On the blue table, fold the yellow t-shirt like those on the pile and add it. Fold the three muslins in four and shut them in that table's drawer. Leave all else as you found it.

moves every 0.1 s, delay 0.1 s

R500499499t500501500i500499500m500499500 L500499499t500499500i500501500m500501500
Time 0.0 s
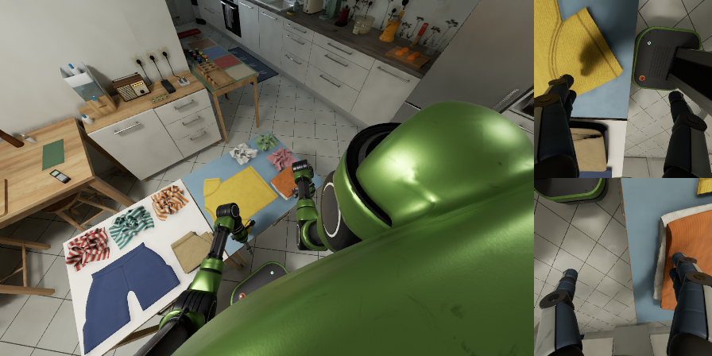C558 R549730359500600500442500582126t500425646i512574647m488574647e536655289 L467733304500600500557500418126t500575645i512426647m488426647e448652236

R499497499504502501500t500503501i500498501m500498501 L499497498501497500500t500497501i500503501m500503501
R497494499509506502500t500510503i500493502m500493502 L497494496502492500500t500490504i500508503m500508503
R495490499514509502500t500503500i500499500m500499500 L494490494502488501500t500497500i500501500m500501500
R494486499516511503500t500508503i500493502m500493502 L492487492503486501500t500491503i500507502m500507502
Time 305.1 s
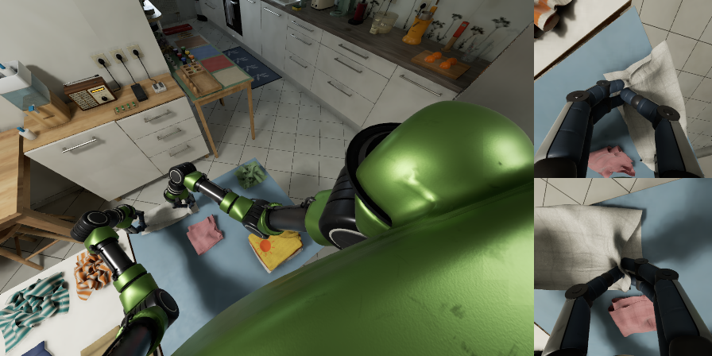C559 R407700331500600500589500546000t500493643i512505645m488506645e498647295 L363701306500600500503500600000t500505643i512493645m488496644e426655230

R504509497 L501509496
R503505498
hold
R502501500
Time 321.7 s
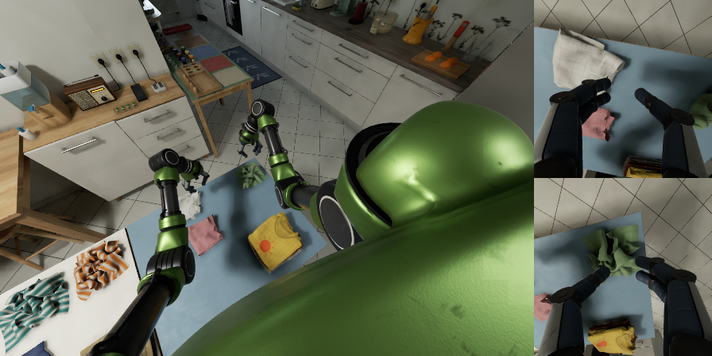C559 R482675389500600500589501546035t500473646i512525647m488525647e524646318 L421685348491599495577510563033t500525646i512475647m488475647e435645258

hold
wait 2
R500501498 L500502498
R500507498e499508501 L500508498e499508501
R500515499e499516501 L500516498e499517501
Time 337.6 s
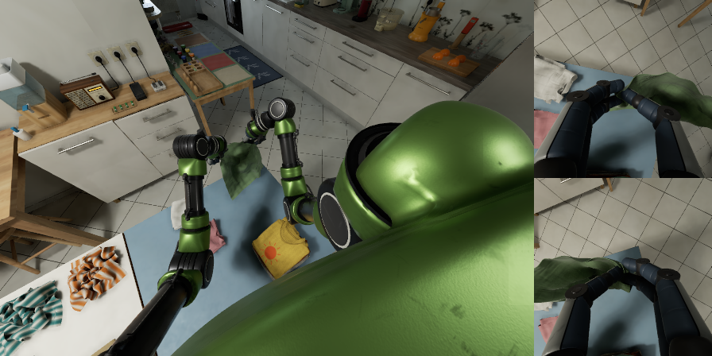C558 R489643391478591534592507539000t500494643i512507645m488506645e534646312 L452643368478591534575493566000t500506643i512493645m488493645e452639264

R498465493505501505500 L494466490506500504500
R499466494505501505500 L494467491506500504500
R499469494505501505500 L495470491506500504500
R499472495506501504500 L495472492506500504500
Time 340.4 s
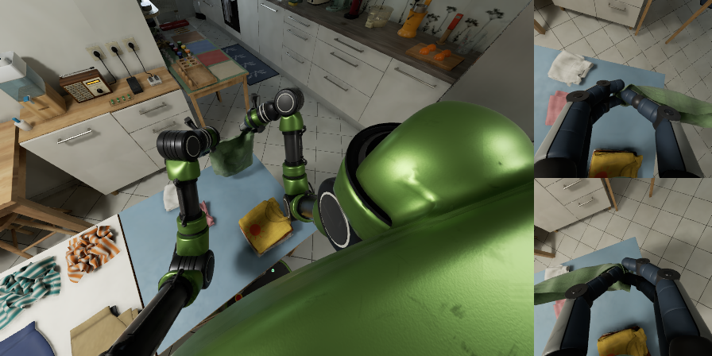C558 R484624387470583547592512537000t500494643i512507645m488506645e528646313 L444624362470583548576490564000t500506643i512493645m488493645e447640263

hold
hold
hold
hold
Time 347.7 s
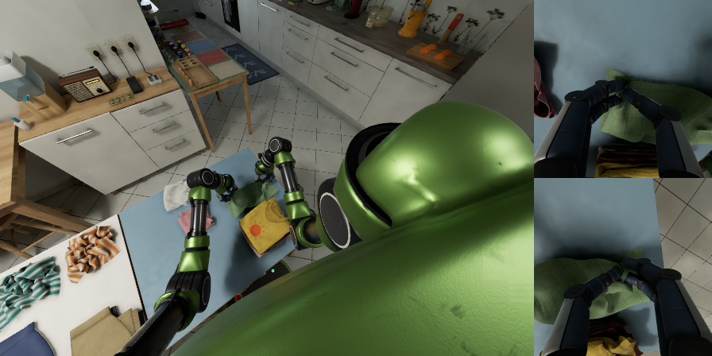C558 R495693368500600500593500538003t500489644i512510646m488509645e531654292 L452693346500600500580500560003t500510644i512490646m488491646e443648250

R510500507t500494501i500506501m500506501 L488501492t500506501i500495501m500495501
R511500508t500493501i500507501m500507501 L486500492t500507500i500492500m500492500
R512500509i500505500 L486500491i500495500
R513499510t500497500m500504500 L486499491
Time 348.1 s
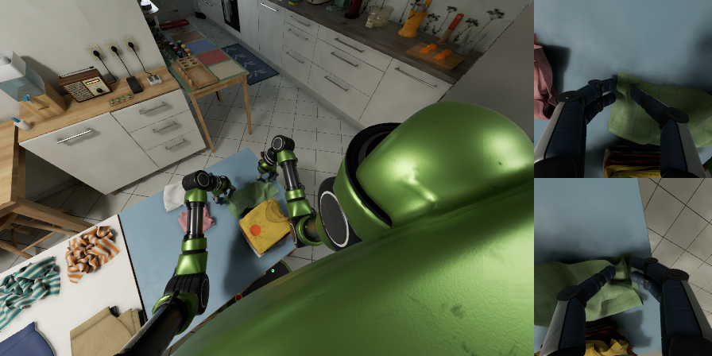C558 R499693371500600500593500538021t500480646i512518647m488518647e531654294 L448693344500600500580500560021t500520645i512482646m488482646e442649248

R513497510t500498500i500503500m500503500 L486498490t500503500i500497500m500497500
R512493509 L486493491
R510489507t500498500i500502500m500502500 L488488492t500502500i500498500m500498500
R507484504502501501500 L490482494
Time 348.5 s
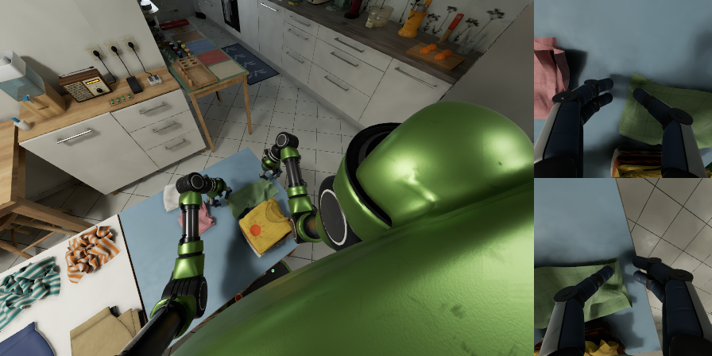C558 R503692374500600500593500538027t500477646i512522647m488522647e532653297 L443692341500600500580500560028t500523645i512478646m488478646e440650246

R504481502503502502500t500498500i500502500m500502500 L492477495t500502500i500498500m500498500
R502479500504502502500 L494473496
R501480498503503502500t500498500i500502500m500502500 L494472496t500502500i500498500m500498500
R501483493503502502500 L491474496502499501500m500499500
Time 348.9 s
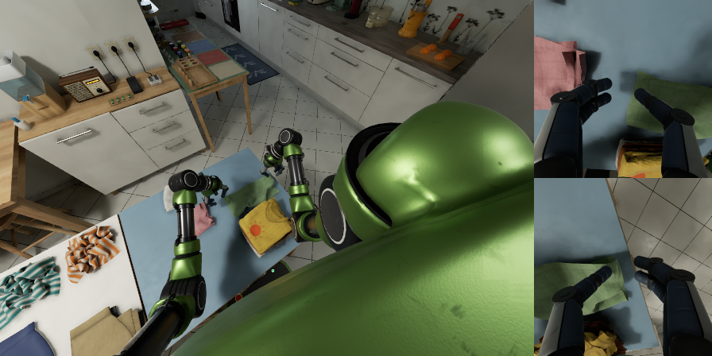C558 R504686375498600503593501536031t500475646i512523647m488523647e532653297 L441685340500600500580500560032t500525645i512476646m488476646e440650246

R500487488502502502500i500502500m500502500 L487476496504499503500t500501500m500499500
R500490483502501501500t500499500i500501500m500501500 L484478496506498504500i500499500m500499500
R499491481502501501500t500499500i500501500m500501500 L483479496507498504500t500501500i500499500
R499491481502501501500i500501500m500501500 L483479496507498504500i500499500m500499500
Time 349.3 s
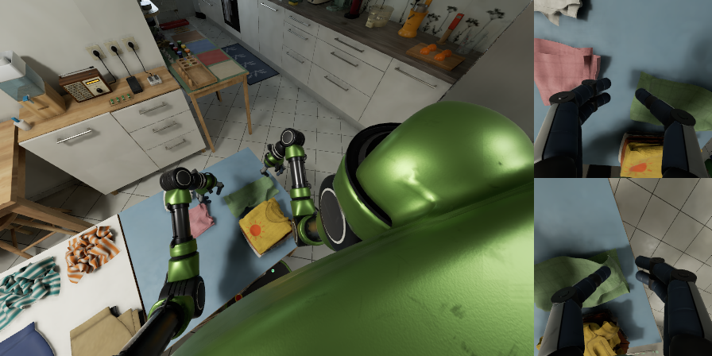C558 R504682372497600506594501534034t500474646i512525647m488525647e533654294 L437677339497600505579499561034t500526645i512475646m488475646e439650245

R499492482 L484481496506498504500i500499500
R499494487501501501500 L488486497504499503500
R500497492
hold
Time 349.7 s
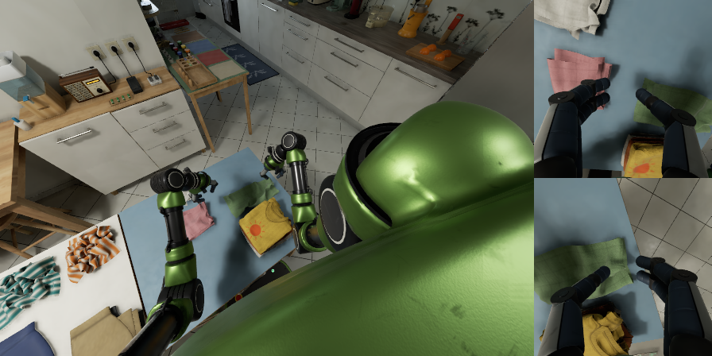C558 R507679366496600507594502533036t500473646i512526647m488526647e536654287 L434671337493599511578498563035t500527645i512474647m488474647e441649242

hold
hold
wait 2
R499503498499499499500 L497499499
R499507497499497499500t500499500i500501500m500501500 L494499499
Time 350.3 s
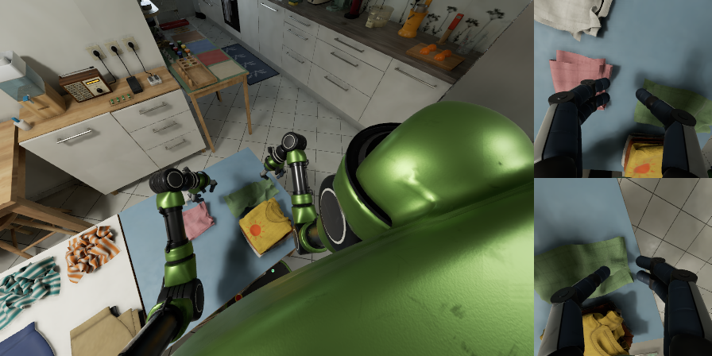C558 R507679365495600507594502533036t500473646i512526647m488526647e536654286 L434670337493599511578498563036t500527645i512474647m488474647e440649242

R498512496498496498500 L490500499500501500500
R498515496498496498500 L488500498
R498518495498497498500 L486500498500502500500
R498519495498497498500t500499500 L485500498
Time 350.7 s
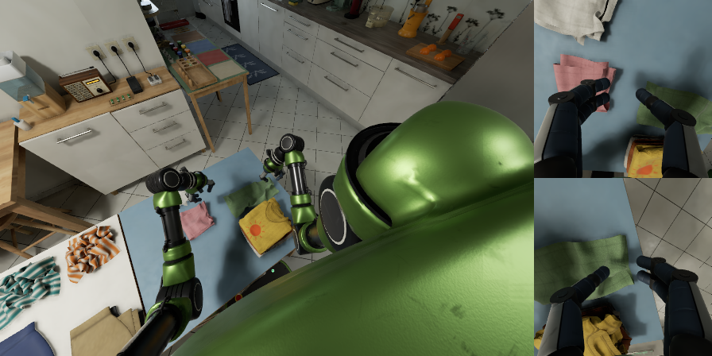C558 R506683364497600505593501537037t500472646i512527647m488527647e536654286 L431670337493599511578498562036t500527645i512474647m488474647e440649242

R498519495498497498500 L484500498500502500500
R498518496498496498500 L483499499
R499517496497496499500 L481499499500502500500
R499514497498496499500 L480499499
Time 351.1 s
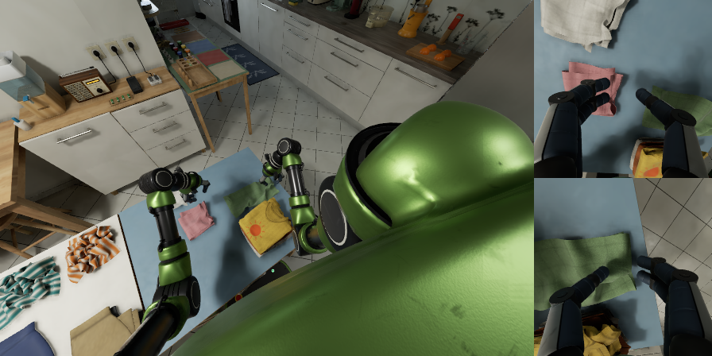C558 R506690363499600502592500540038t500472646i512527647m488527647e536654286 L426671337493599511580498560036t500527645i512474647m488474647e438649243

R499511498 L479500499
R499509498499499499500 L479500499500501500500
R500507498 L478500498500501500500
R500505498t500502500i500499500m500499500 L477500498499502500500
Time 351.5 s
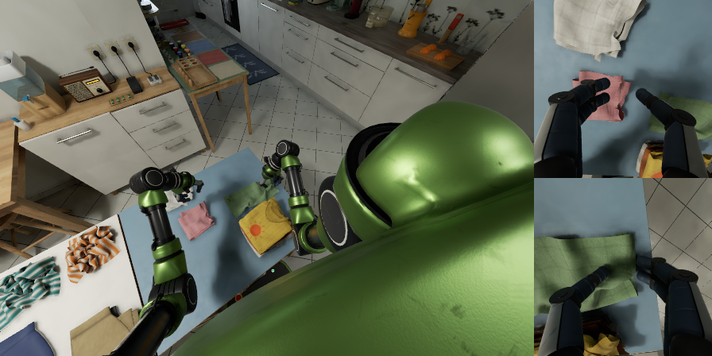C558 R503694364500600500590500543038t500472646i512527647m488527647e533655288 L417671339494599511580498559036t500527645i512474647m488474647e433649246

R499502498 L476500498
R497502498t500504500i500497500m500497500 L476500499
R497502497t500505499i500496499m500496499 L476500499500501500500
R497502497t500509497i500493498m500492498 L476500499500502501500
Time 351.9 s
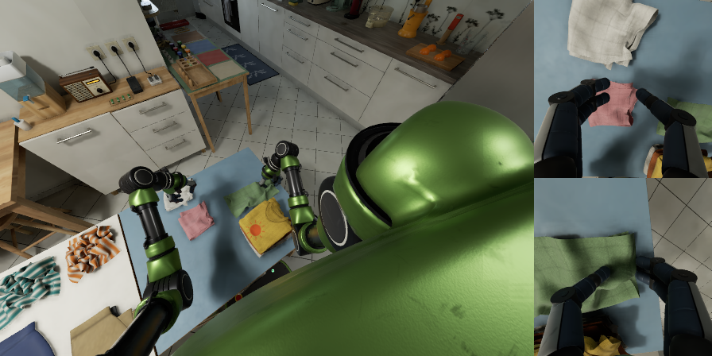C558 R505694363500600500591500543034t500474646i512525647m488526647e536654286 L411671337494599511581499558036t500527645i512474647m488474647e432647247

Rt500512496i500490497m500489497 L475500499
R498501498 L475499499500502500500
R498500498t500507498i500494499m500493499 L476499499
R497499498t500504500i500495500m500495500 L476499499500502500500
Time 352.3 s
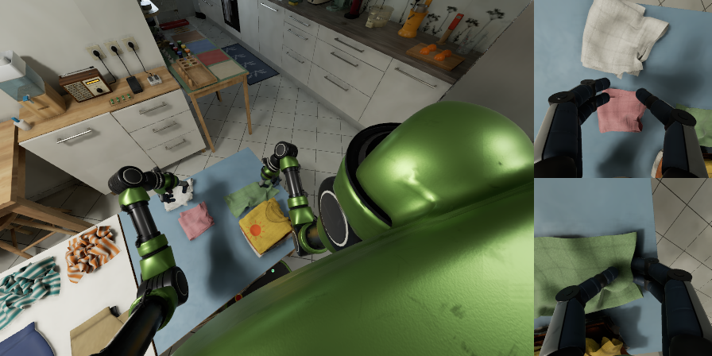C558 R501696363500600500590500543013t500486642i512516644m488516644e533655287 L400672339494599511583499556036t500527645i512474647m488474647e426646250

R497499498t500504500i500496500m500496500 L476500499
R498499498t500504500i500496500m500496500 L477500499
R498499498t500504499i500496499m500496499 L478500499499501500500
R498499498t500504499i500496499m500496499 L478500499
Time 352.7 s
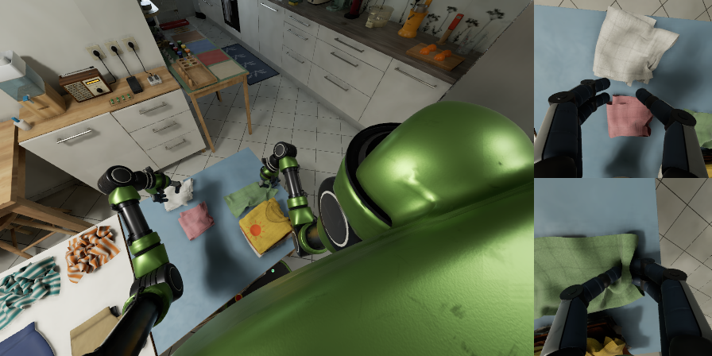C558 R501696363500600500591500543005t500490642i512512644m488512644e533655287 L393672339494599511583499555036t500527645i512474647m488474647e423644252

R498499498i500496499 L479500498499502500500
R498499498t500503500i500497500m500497500 L480500498
R498499498 L481499499
R498499498i500497500m500497500 L482499499500501500500
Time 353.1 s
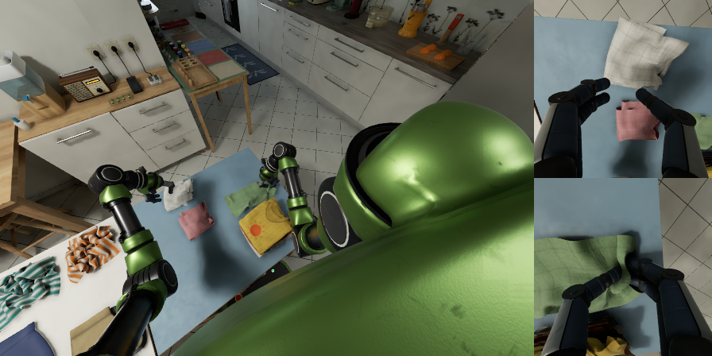C558 R500695363500600500590500543000t500492642i512509644m488509644e533655287 L386672339494599510584500554036t500527645i512474647m488474647e419642254

R498499498t500504499i500496499m500496499 L483499499500502500500
R498499498 L485499499
Rt500505498i500496499m500496499 L487500498500502501500
Ri500496499 L488500498
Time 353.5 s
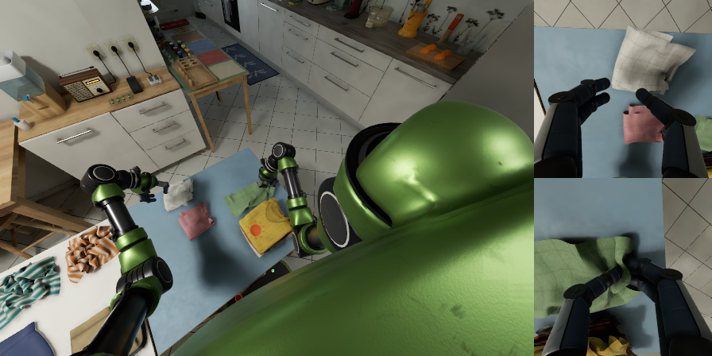C558 R499695362500600500591500543000t500493642i512508644m488507644e533655287 L380672339495599510585499552036t500527645i512474647m488474647e416640255

L490500499500501500500
Ri500496499m500496499 L492499499500501500500
L495499499
Ri500495499
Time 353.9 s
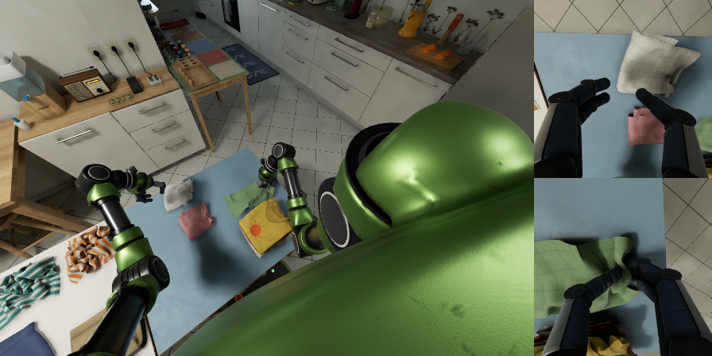C558 R499695362500600500591500543000t500493642i512508645m488507645e533655287 L377672339495599510586500551036t500527645i512474647m488474647e414639256

Rt500505498
Rm500496498
hold
Rt500506498m500495498
hold
Ri500495498
L501500500
R501500499
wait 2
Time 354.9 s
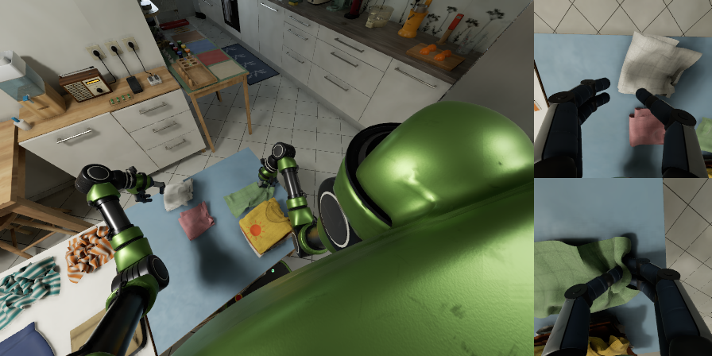C558 R499695362500600500591500543000t500493643i512507645m488507645e533655287 L376673339494599510586500551036t500527645i512474647m488474647e413639256

hold
R500495499503500499500
R499489499507500498500
R498483497509500496500
R496479496510500495500
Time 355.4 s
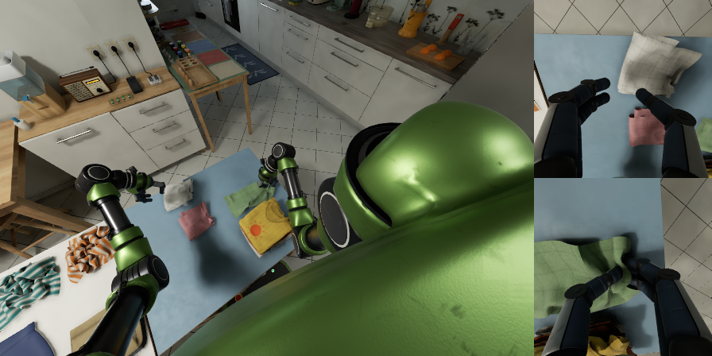C558 R499694362501600503591498542000t500493643i512507645m488507645e533655285 L376673339494599510586500551036t500527645i512474647m488474647e413639256

R494477495511500493500
R492476494512500493500
R489475492512500492500
R487475490512501491500
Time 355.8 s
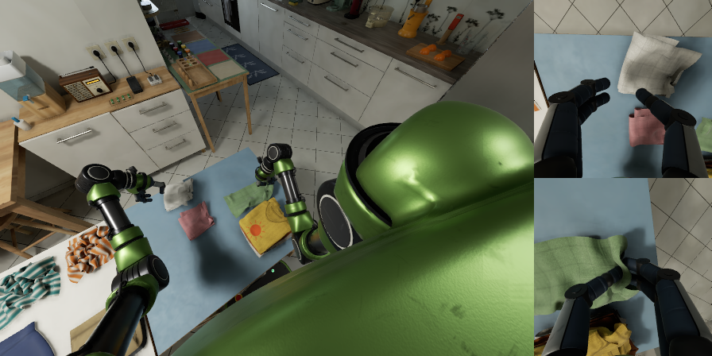C558 R497687362508599515590486542000t500494643i512507645m488507645e534656282 L376673339494599510586500551036t500527645i512474647m488474647e413639256

R483475489511501490500
R480476488511501489500
R477479486510502488500
R474481485510502487500
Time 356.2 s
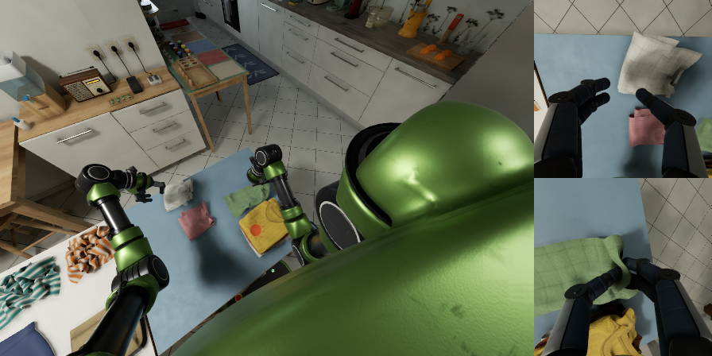C558 R493679359519594527588471538000t500494643i512507645m488507645e534656279 L376673339494599510586500551036t500527645i512474647m488474647e413639256

R471484483510502486500
R469487482510502486500
R468492481509502486500
R470495482508502487500
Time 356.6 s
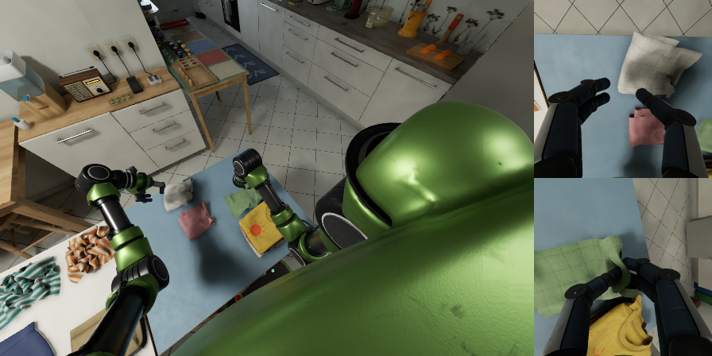C558 R484674354535586537583453532000t500494643i512507645m488507645e531656281 L376673339494599510586500551036t500527645i512474647m488474647e413639256

R478498487505502490500
hold
R496499497
hold
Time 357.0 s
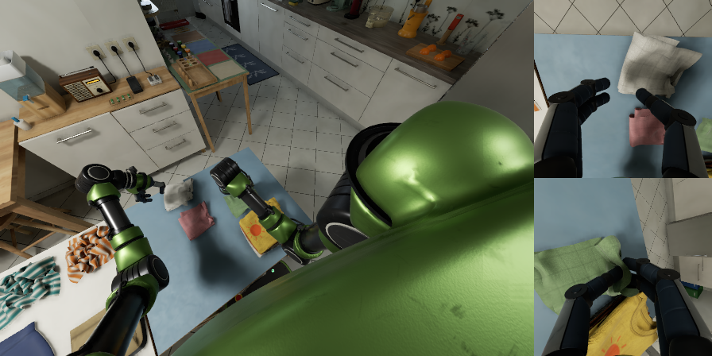C558 R476672350546578542577441526000t500494643i512507645m488507645e526655283 L377673339495599510586500551036t500527645i512474647m488474647e414639256

hold
R491502494503500495500
R481505488505501490500
R473509484507502487500
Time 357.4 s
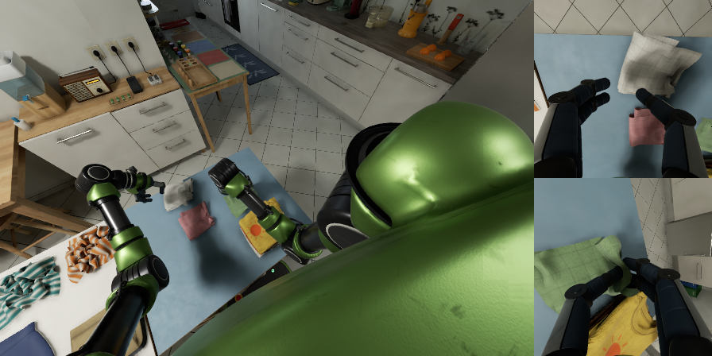C558 R475672349547578542576440526000t500494643i512507645m488507645e525655283 L377673339494599510586500551036t500527645i512474647m488474647e413639256

R471511483507502486500
R474514484506502486500
R476516486505502486500
R480518488504501488500
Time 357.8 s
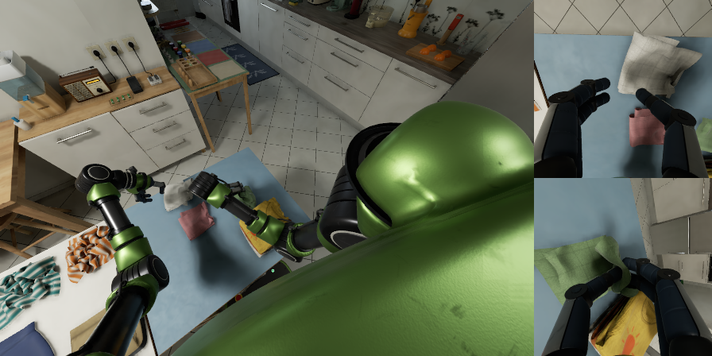C558 R466676344560566546566427519000t500494643i512507645m488507645e518654284 L377673339495599510586500551036t500527645i512474647m488474647e414639256

R483518490502501490500
R486518492500500493500
R489518493498500496500
R492517495497499497500
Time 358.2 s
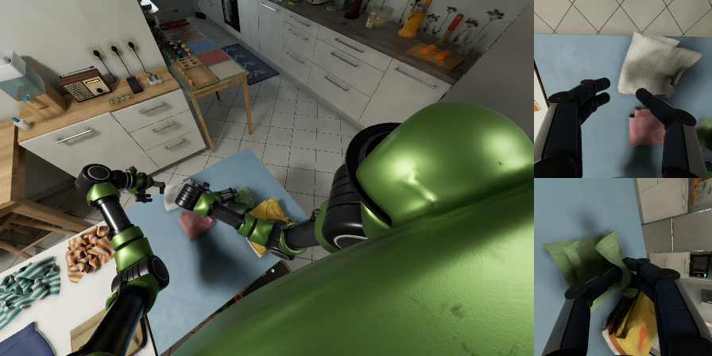C558 R460682341568556547556419516000t500494643i512507645m488507645e511652285 L377673339494599510586500551036t500527645i512474647m488474647e414639256

R494515495496499498500
R497510497
R499505498
hold
